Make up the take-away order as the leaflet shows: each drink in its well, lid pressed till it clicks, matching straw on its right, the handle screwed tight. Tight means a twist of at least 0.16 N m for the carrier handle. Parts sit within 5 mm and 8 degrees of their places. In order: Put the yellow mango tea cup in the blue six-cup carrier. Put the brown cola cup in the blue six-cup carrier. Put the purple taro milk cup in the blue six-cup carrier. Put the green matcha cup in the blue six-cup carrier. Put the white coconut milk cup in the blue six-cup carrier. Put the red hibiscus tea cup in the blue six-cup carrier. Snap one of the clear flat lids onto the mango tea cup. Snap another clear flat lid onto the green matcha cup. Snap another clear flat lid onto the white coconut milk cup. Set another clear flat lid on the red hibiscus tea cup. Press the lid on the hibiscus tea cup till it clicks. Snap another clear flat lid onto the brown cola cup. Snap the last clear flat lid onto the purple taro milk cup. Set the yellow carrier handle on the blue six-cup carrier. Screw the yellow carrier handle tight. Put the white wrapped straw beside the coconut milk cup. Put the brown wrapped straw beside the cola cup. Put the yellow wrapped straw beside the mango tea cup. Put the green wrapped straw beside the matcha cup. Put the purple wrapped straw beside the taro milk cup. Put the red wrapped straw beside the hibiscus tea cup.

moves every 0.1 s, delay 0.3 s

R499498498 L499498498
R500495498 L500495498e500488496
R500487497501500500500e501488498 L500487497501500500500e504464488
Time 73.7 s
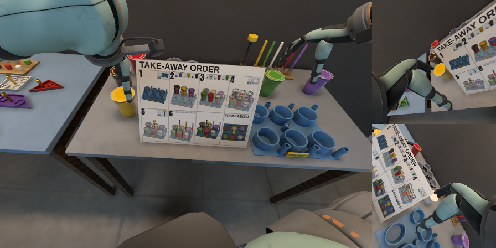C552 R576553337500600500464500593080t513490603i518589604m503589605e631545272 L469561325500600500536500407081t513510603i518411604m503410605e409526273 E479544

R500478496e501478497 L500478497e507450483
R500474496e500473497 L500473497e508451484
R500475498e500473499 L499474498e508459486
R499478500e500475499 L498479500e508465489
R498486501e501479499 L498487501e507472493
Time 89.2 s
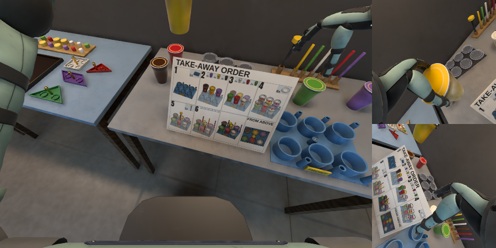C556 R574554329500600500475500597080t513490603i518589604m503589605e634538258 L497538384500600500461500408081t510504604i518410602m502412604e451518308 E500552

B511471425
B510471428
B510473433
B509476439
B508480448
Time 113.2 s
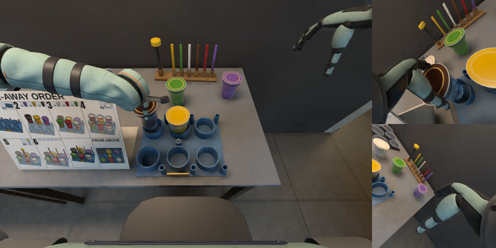C556 R574554329500600500475500597080t513490603i518589604m503589605e631538262 L467606336500600500526500404081t508508603i518411602m503412603e403536300 E500552

L501517498
L500518498
L499517498
L499515498
L500511498
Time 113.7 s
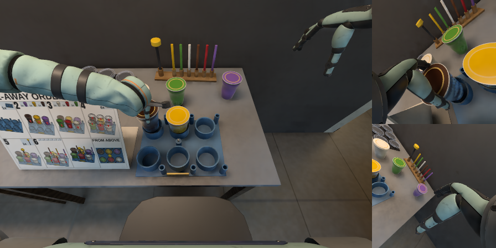C556 R574554329500600500475500597080t513490603i518589604m503589605e631538262 L467612336500600500526500404081t508508603i518411602m503412603e404542301 E500552

L500507498
hold
L499499499
hold
hold
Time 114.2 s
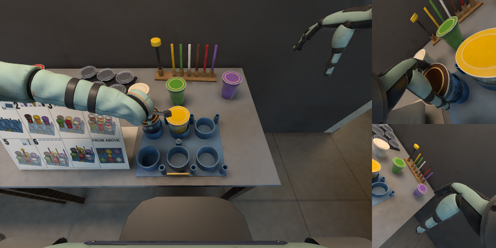C556 R574554329500600500475500597080t513490603i518589604m503589605e631538262 L467620335500600500526500404081t508508603i518411602m503412603e405546302 E500552

Lt500494502i500496499m500495500
Lt500513495i501490495m500486496
Lt500513495i502490495m500485496
Lt500515493i503486493m500485495
L499500499t501512493i501493497m500496500
Lt501506496i499501501m500501502
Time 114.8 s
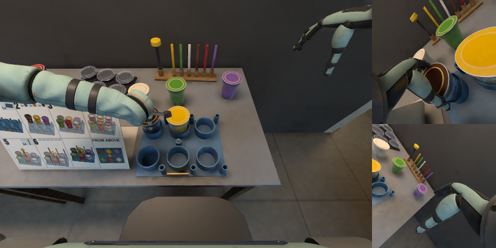C556 R574554329500600500475500597080t513490603i518589604m503589605e631538262 L467620335500600500526500404081t509510603i519406600m503407603e405546302 E500552

Lt501502499i498504504m501504504
Li499505504
Li500502502
Li500499500
Li500495497
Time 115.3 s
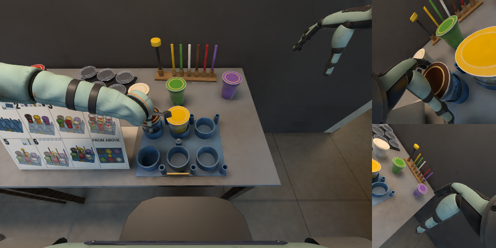C556 R574554329500600500475500597080t513490603i518589604m503589605e631538262 L467620336500600500526500404081t510526595i520398597m503397602e405547302 E500552

Li500494496
Li500498499
Rt500497499i500504498m500502499 Li500501501
Rt500490495i500511494m500507496
Rt498485491i500516490m500514492 Li500501501
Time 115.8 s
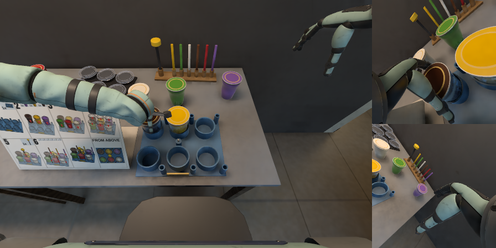C556 R574554329500600500475500597080t513490603i518589604m503590605e631538262 L467620336500600500526500404081t510525596i519396597m504399603e405547302 E500552

Rt500483488i500520486m500514491
Rt500488490i500514490m500514490
Ri500509492m500509492
Ri500505494m500506495
Ri500505495
Ri500504495
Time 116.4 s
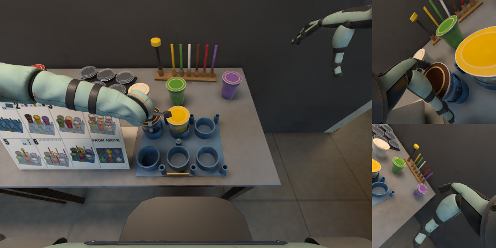C556 R574554329500600500475500597080t512471591i518607595m503607594e631538262 L467620336500600500526500404081t510525596i519398598m504399603e405547302 E500552

R499500500t500502502i500491505m500497502 L500496499
R496507508t500504504m500495504 L500486499
R494514517i500491506m500495504 L499475499500501501500
R491521526t500503503m500495504 L496464498499504501500
R489527532t500502502m500495504 L493457498499508500500
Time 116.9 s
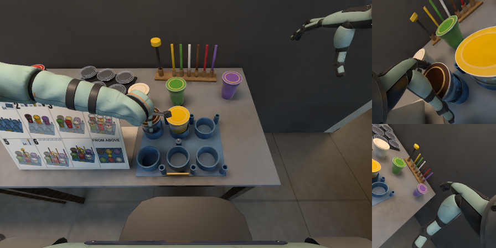C556 R573554330500600500475500597080t512470590i517607593m503609592e631539264 L467619336500600500526500404081t510525596i519399598m504399603e405545302 E500552

R488530535t500502502 L487454497500511500500e478471479
R488531535t500503502 L480455495500511500500e473471472
R487531535t500501500i500498501m500499500 L475457493500511500500e469478466
R487531535t500508503i500494503m500496501 L471459492500511500500
R488532536501499500500t500501500i501500500m500499500 L467463492499511500500
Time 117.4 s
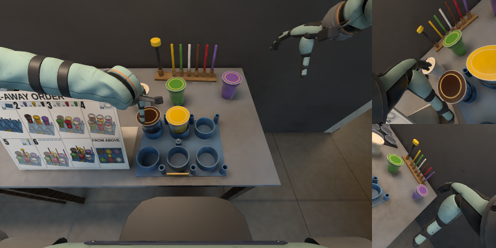C556 R568569347500600499475501597080t512475595i517601596m503602598e624552278 L463598335500600500514500401081t510525596i519399598m504399603e395530292 E500552

R488532536t500506503i500498501m500498501 L464465492499511500500
R489532536t501510504i500495502m500497501 L462467492500512500500
R489531536t501512505i499492503m500495501 L462470492500511500500
R489531536t500495497i500504498m500503499 L465475492499510500500
R489530536t500491496i500507497 L470479493499508500500
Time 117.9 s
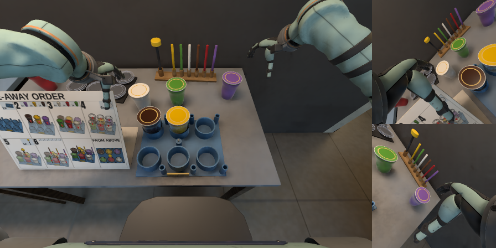C556 R563585365500600499474501597080t512479597i518599598m503600598e614563289 L448580331500600500495500400081t510525596i519399598m504399603e381524273 E500552

R490528532 L477484495500506500500
R492524527 L485489497500504500500
R495518520502500500500t500498499 L493494498
R497511514
R499504507 L501498498500500501500
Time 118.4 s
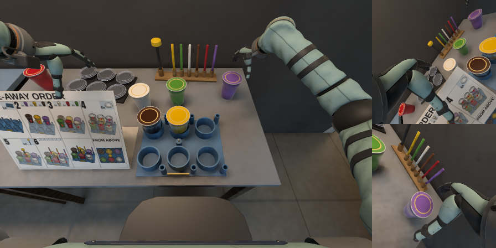C556 R556604386500600498474501597080t513479597i518601597m503602598e595572300 L430567328500600500477501403081t510525596i519399598m504399603e374523250 E500552

hold
hold
hold
hold
R501499499
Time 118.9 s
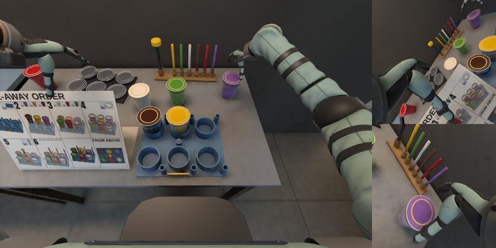C556 R555608392500600500474500596080t513478596i518601597m503602598e591572302 L429566328500600500476500403081t510525596i519399598m504399603e373523250 E500552

R503499499 L501499500
hold
R502498499
hold
hold
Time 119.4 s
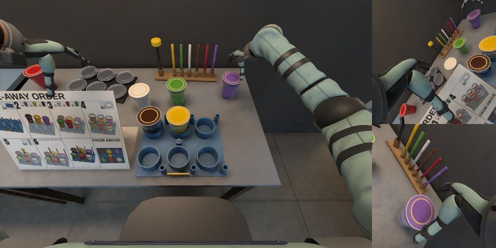C556 R555608392500600500474500597080t513478596i518601597m503602598e591572302 L429566328500600500476500403081t510525596i519399598m504399603e373523250 E500552

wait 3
R500509498
R501519497
R501523497
R500524498
R500519498
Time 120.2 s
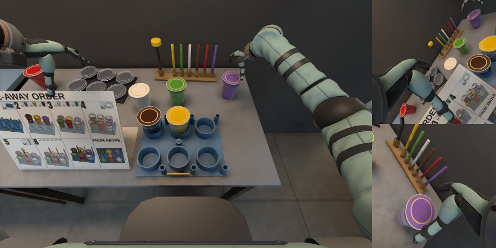C556 R556611392500600500474500597080t513478596i518601597m503602598e591574301 L429566328500600500476500403081t510525596i519399598m504399603e373523250 E500552

R501512498
R501505498
hold
R500498499
hold
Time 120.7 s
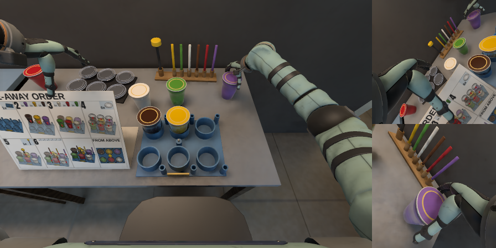C556 R556622391500600500474500597080t513478596i518601597m503602598e590578300 L429566328500600500476500403081t510525596i519399598m504399603e373523250 E500552

Rt502498500i501494504m500495505
Rt504503503i501490505m500489504
Rt505512507i501486506m500486504
Rt498514507i500485505m500485503
Rt494516505i499494503m500487502
Rt491515503i499486503m500488502
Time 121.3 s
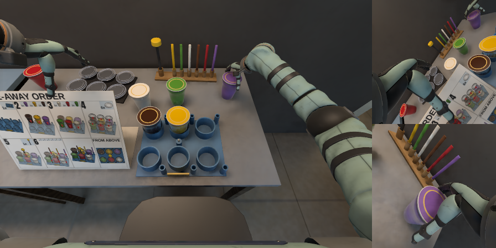C556 R556622391500600500474500597080t516478597i518595600m503595602e590578300 L429566328500600500476500403081t510525596i519399598m504399603e373523250 E500552

Rt488516502i500485503m500487501
Rt489519500m500486500
Rt492523501m500486499
Rt499524502i499490502
Rt503519502i498488502m500483499
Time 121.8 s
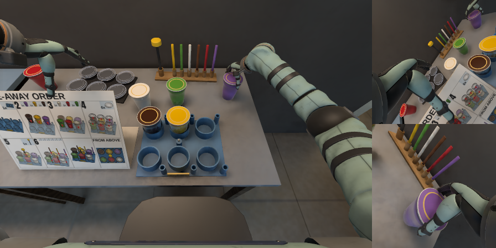C556 R556622391500600501474499597080t505489601i519585604m503584604e590579300 L429566328500600500476500403081t510525596i519399598m504399603e374523250 E500552

Rt508517503i498486503
hold
R500497499
R500486499
R499472496
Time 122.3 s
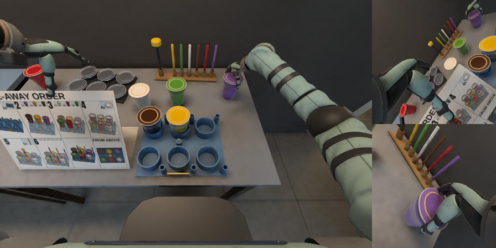C556 R556622391500600500474500597080t507493602i519588603m503586604e590578300 L429566328500600500476500403081t510525596i519399598m504399603e373523250 E500552

R491465483 L501498498
R482464469
R477469460
R474475456
R473480455
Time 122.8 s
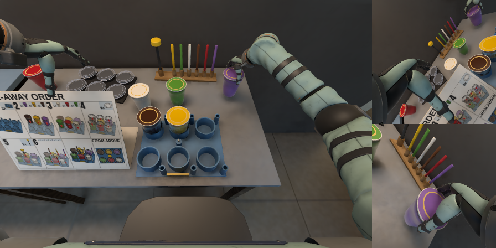C557 R553611386500600500474500597080t511493603i519588603m502586604e593576299 L429566328500600500476500403081t510525596i519399598m504399603e373523249 E500552

R473481455
R472482454
R472483454
R472487453
R472494454
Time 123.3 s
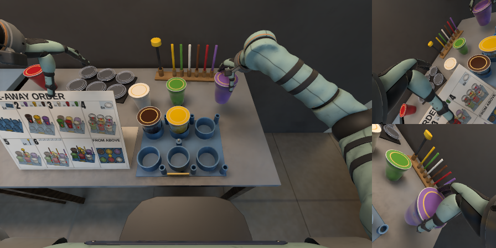C556 R538600363500600501474499597080t512492603i519589603m502587604e601575295 L429566328500600500476500403081t510525596i519399598m504399603e373523250 E500552

R475505460
R481515468
R489518480
R496516491
R500508497
